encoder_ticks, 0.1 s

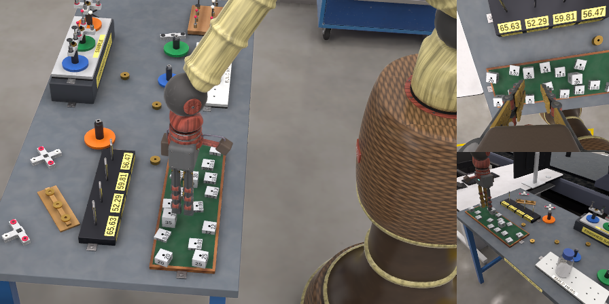R joints -23 37 19 89 0 34 30, 602 238 83, 0 0 -100, -13 -99 0, 37. Torso joints 212. Camera 529 1379 1231, -1 -75 -66, -100 -3 4
1791,2473,2260,3065,2047,2439,2394,37,212

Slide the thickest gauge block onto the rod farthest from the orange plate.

1797,2475,2248,3047,2054,2465,2374,37,212
